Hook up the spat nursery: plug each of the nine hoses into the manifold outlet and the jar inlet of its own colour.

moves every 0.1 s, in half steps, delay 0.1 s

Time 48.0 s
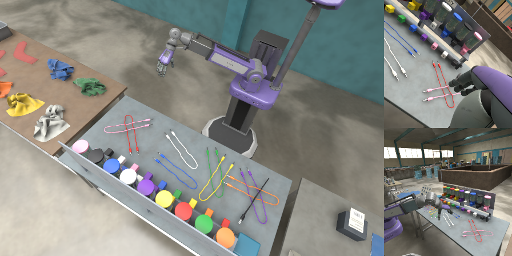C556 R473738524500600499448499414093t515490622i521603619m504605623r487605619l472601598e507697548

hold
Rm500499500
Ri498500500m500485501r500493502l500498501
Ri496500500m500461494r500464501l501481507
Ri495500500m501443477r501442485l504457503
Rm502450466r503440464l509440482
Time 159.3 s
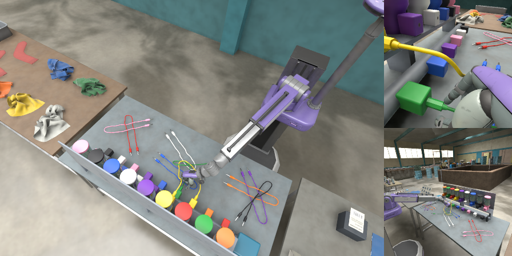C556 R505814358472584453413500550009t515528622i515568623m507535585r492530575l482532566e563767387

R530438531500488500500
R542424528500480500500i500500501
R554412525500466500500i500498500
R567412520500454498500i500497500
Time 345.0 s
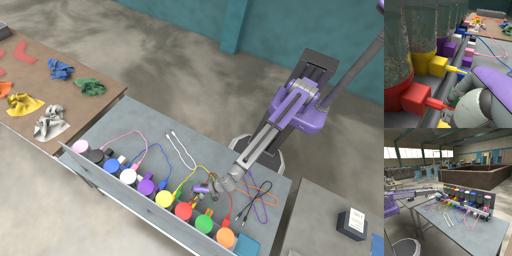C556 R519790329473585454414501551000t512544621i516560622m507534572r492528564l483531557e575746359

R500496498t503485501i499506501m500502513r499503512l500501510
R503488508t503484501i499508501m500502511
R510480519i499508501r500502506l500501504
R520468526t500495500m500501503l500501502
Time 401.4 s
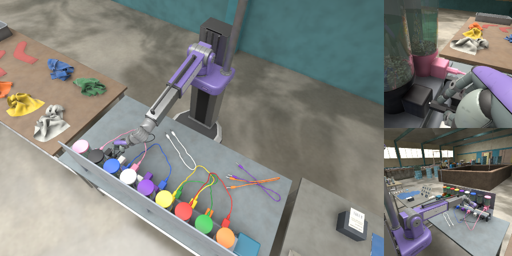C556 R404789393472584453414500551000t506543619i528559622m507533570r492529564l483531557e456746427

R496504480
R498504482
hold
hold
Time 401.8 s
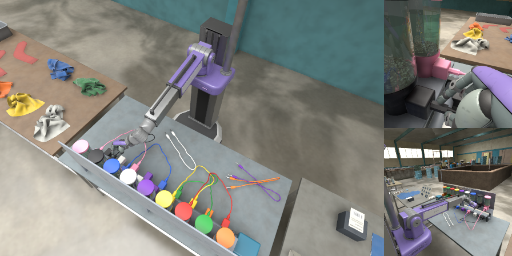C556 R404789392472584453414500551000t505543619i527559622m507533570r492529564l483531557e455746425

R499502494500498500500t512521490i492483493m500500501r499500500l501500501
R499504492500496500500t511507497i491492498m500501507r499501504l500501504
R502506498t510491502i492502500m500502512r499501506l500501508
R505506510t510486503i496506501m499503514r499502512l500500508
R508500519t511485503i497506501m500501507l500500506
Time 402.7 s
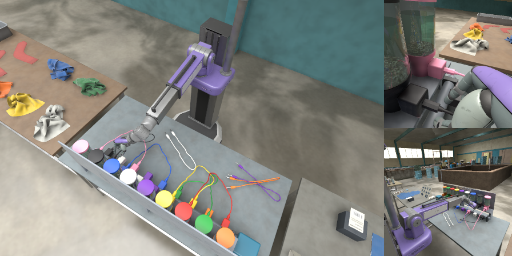C556 R406787396473584453413500549010t516527622i515568623m507536586r491531577l482531567e458744431

R529466535502468498500l500501502
R535478535504450498500
R539490535504436498500
R543500534504428496500
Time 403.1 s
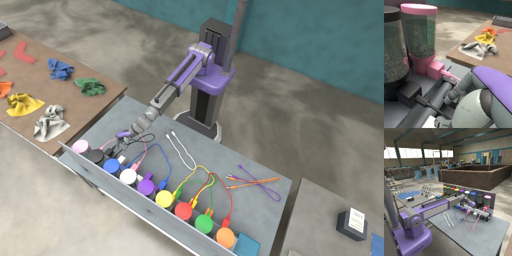C556 R412781402485585450404500530009t515528622i515568623m506536587r491532578l482532570e460738444

R543504534506426497500
R544504532506426499500
R544506530504426500500
R544508530504424500500
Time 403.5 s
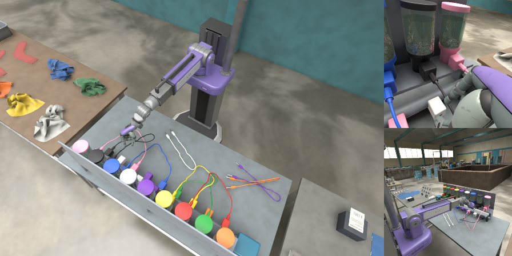C556 R422782408511587452402501481009t515528622i515568623m506536587r491532579l482532570e458737461

R544510528504424500500
R546512528506424500500
R548514526506424502500
R548514526506424502500
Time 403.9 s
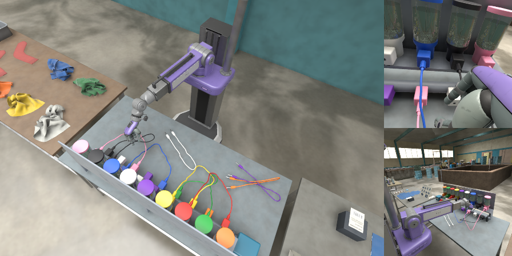C556 R432784414530589466424501436009t515528622i515568623m506536587r491532579l482532570e452738471

R550514526506424504500
R550516528505424506500
R550516526505424508500
R552516526505424512500
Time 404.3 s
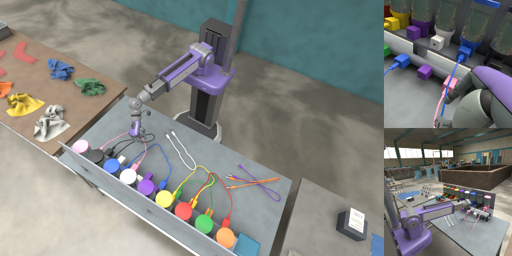C556 R442787420538592488465502407009t515528622i515568623m506536587r491532579l482532570e447739472

R552514526505424514500
R554514529502426518500
R552514528498428520500
R552514528494428524500
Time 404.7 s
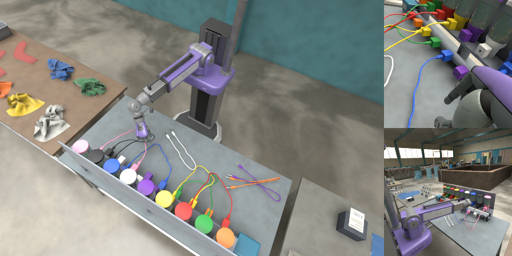C556 R452790426528596507514503401009t515528622i515568623m506536587r491532579l482532570e447740467

R552514528490428523500
R550514530488430521500
R550516530488430519500
R549516532491428511500
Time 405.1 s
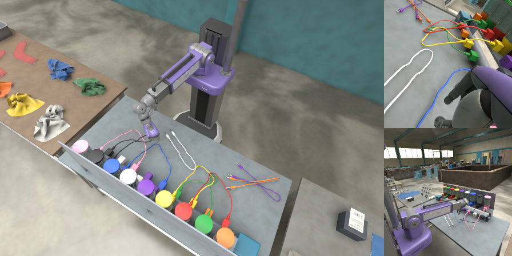C556 R461794431507599510558504419009t515528622i515568623m506536587r491532579l482532570e454740466

R551518532496428506500
R550518530504428498500
R548520528510428497500
R548524528516428495500
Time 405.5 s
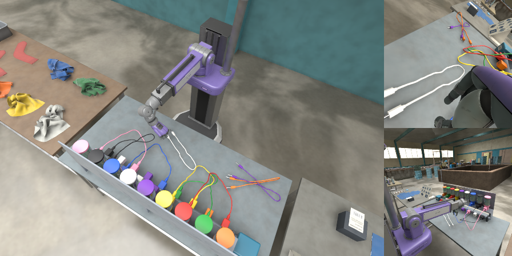C556 R471797437497600507590506456009t515528622i515568623m506536587r491532579l482532570e460743463

R550530528518430498500
R550536530518428499500
R550540528516428501500
R548538528514434503500
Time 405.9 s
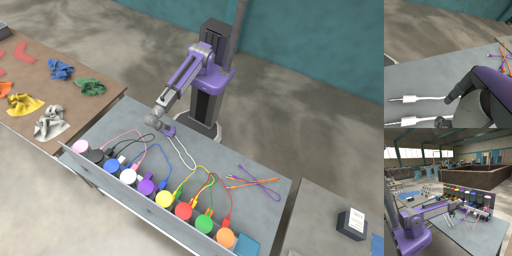C556 R481803442493599515600507505009t515528622i515568623m506536587r491532579l482532570e469748452

R542534526512442505500
R530524521508456503500
R521516514506470502500
hold
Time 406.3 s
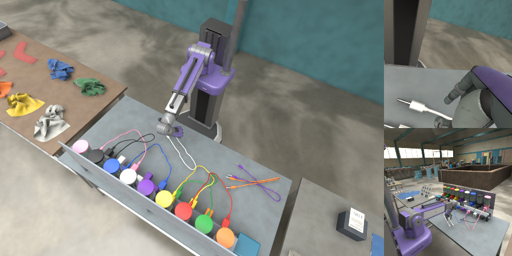C556 R489810447484597517589507544009t515528622i515568623m506536587r491532579l482532570e483755446

R504502502500496500500
hold
hold
R498498502
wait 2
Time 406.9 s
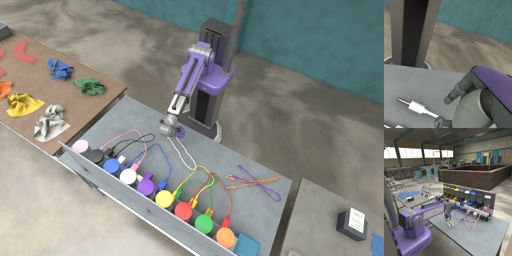C556 R490811448482597517586507550009t515528622i515568623m506536587r491532579l482532570e486756445

R498498502
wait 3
R496504506502502502500
R491512513504506502500
R486522523508512503500
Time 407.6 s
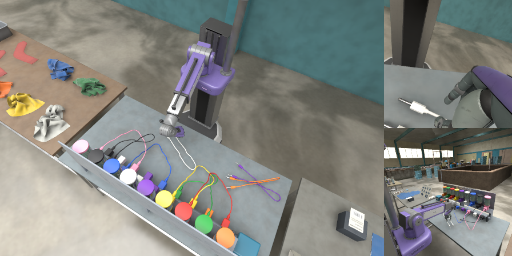C556 R490812448482597518587507549009t515528622i515568623m506536587r491532579l482532570e485756445

R483530531510516505500
R483536533510516505500
R483538531510514505500
R486536523
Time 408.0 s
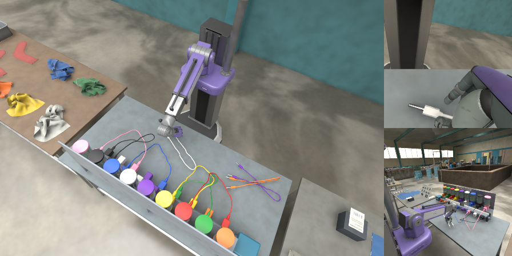C556 R487818454481595526591507541009t515528622i515568623m506536587r491532579l482532570e482762448

R491530515504504502500
R497520508
R500512504
hold
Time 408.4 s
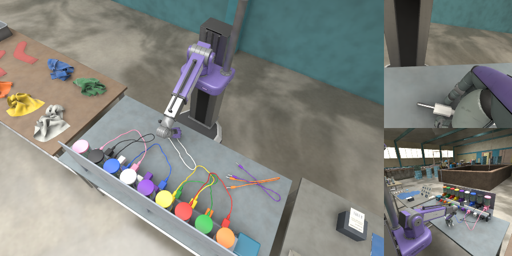C556 R485824457481594529592507538009t515528622i515568623m506536587r491532579l482532570e480768450

hold
Rt500502500i500497500
R498502502502500502500t500505500i501494499
R498500502500500500500t500505500
Rt500505500
R500500502t500505500i500501500
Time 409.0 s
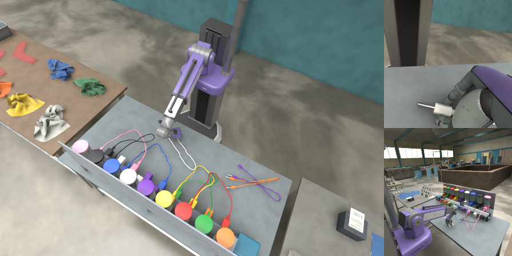C556 R485824457481593530592507538002t515532622i516562622m506536587r491532579l482532570e480769450

R500500502502500502500
R500500502500500500500t500508497i500498500m500500499r500499498l501500500
Rt501515493i502488497m500498496r500499496l501499497
Rt502521490i503480494l502499496
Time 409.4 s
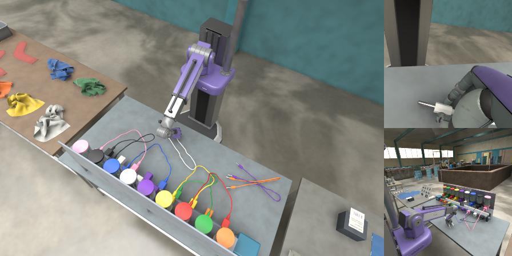C556 R485824457480593530592507538000t516536622i516563622m506536587r491532578l482532570e480768450

R500500502502500500500t502515493i503483495m500498496r500499496l502499496
Rt500508497i501490497m500498496r500499496l502499496
Rt500505498i501492498m500498496r500499496l501499496
Rm500499496r500499496l501499496
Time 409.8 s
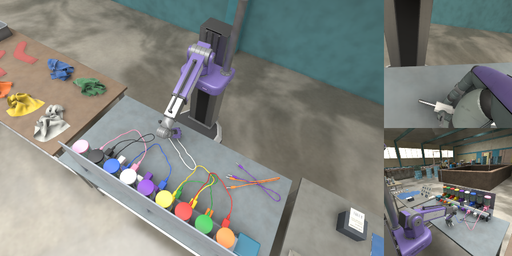C556 R485824457481593531592506538000t516538621i516563622m506534582r491530574l483531565e480769450

Rt501507498i501493499m500499496r500499496l501500496
Rm500499496r500499496
Rm500499496r500499496l500500498
R500498502t501512496i502488497m500499496r500499496l500500498
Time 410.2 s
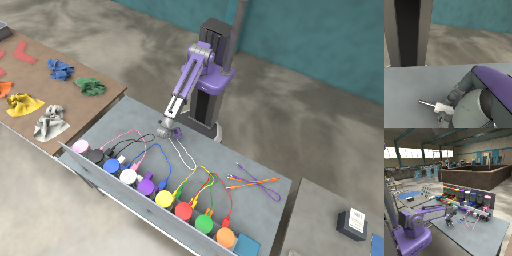C556 R485824457481593531592506538000t516537621i516562622m506532577r492529570l484530560e480769450

R500492502t501515495i502485496r500500496l500501499
R498480502498502500500m500500497r500500496l500501499
R498458500496506500500t501516494i502484495
R496438500492510497500m500501498r500500497
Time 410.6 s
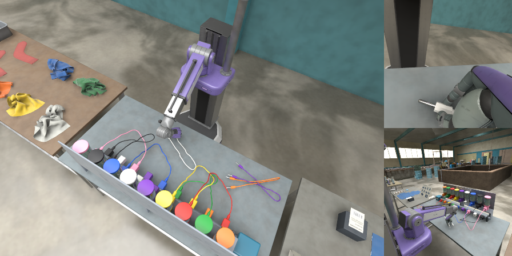C556 R485823457481593530592507538000t516537622i516562622m507531573r492529566l483531557e480767450

R494414498486522495500m500501498
R488396495478536494500t502520492i503480494
R485382491470548494500t503523490i504476492
R479378484466556495500t503526488i505472490
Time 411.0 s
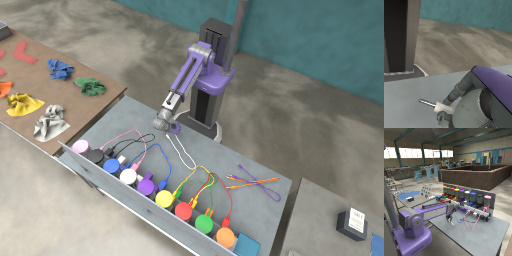C556 R484807456487596524597507524000t515538622i516562622m507533571r492528565l483531557e476753456

R476384478464562497500t504529485i505468487
R470392469464564501500t505532482i503466485
R467406463465564505500t507534480i506465484r500500498
R463418457469564509500i506466484
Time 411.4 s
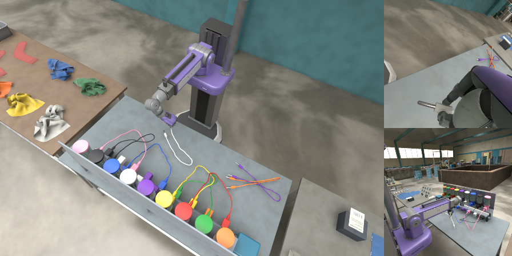C556 R480784451494600504598506482000t514538622i517561622m507533570r492528565l483531557e469732471

R465422457477568508500
R467424461487570507500
R474426472498570500500
R483428483507568491500
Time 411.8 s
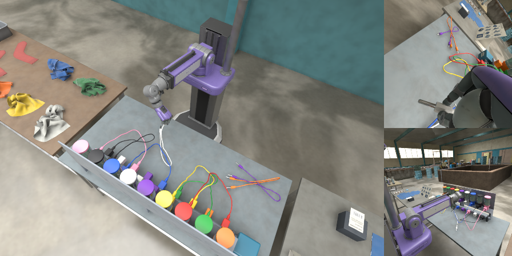C556 R473769442488599493580506440000t515538622i516561622m507533570r492528565l483531557e470719479

R492436497514562477500
R494444505521556466500
R491450507522552456500
R490450505520552451500
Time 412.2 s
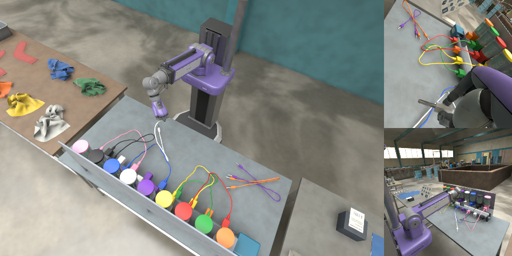C556 R472756441502600506548504412000t515538622i516561622m507533570r492528565l483531557e469709480

R488450503514554449500
R484448499510556451500
R481444492504558454500t507531483i506468486m500500499
R477442486499560458500t506523489i504477492r500500497l500500499
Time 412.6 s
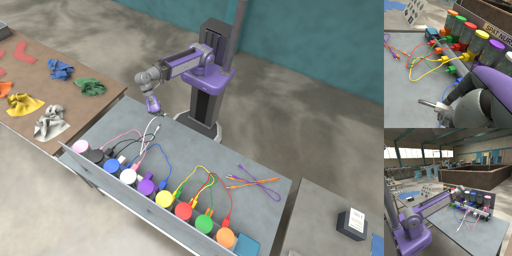C556 R470745441538592509514504401000t515538622i516561622m507533570r492528565l483531557e460705482

R474438480497564466500t505517493i503483495
R470432471494566475500t503521490i503479493l501500500
R469426461493570485500t502525488i504475491r500501499l501500501
R470424455495572494500t502528486i505472489
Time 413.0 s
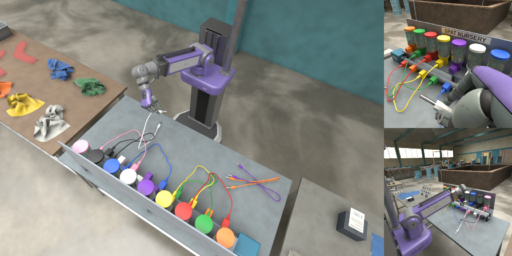C556 R466733436558580486472503404000t518537622i516561622m507533570r492528563l483531555e459700488

R474422454496574498500t503531483i506468486
R480420454496576500500t503533481i505465484
R487418459494576500500
R497418466492574499500
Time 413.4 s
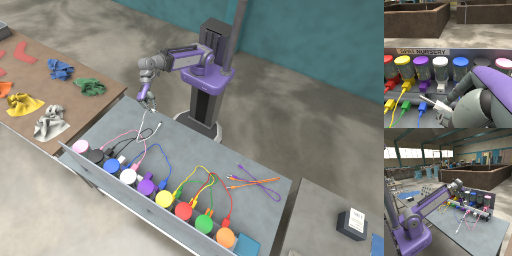C556 R460717426547577457430503429000t517538622i516561622m507533570r492529563l483531556e469690487

R506418476488574499500
R513418489486574499500
R516420501482572499500
R513420511478572500500
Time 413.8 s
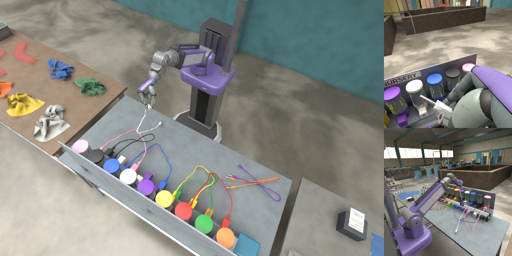C556 R459701420521573435404502472000t517538622i516561622m507533570r492529563l483531556e485679482

R506422519474570504500
R498426524471568506500
R492434523471562508500
R490440523473556510500
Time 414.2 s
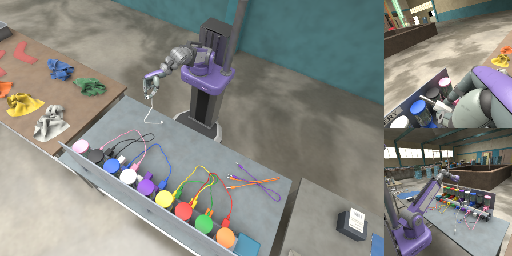C556 R459686422486561422402501519000t517538622i516561622m507533570r492529563l483531556e501672479

R492456519481542508500
R495470516489528507500
R497486510496514506500
R498494504498506502500
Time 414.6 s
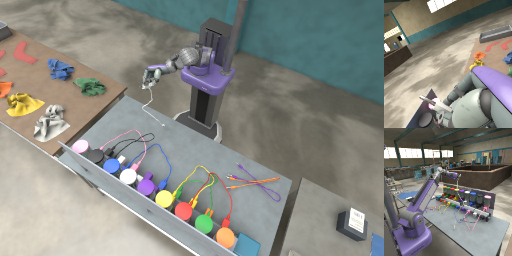C556 R457676426459548422412501547000t517538622i516561622m507533570r492529563l483531556e508669474

hold
hold
hold
hold
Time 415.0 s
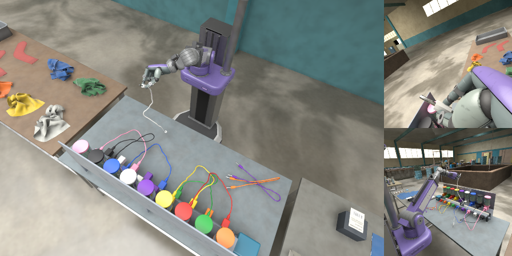C556 R457676426457547423413500549000t517538622i516561622m507533570r492529563l483531556e508669473

hold
hold
hold
hold
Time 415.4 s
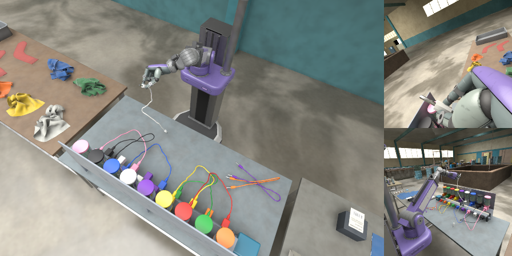C556 R457676426457547423413500549000t517538622i516561622m507533570r492529563l483531556e508669473

hold
Rt502533481i507465483
hold
R498508504502500500500
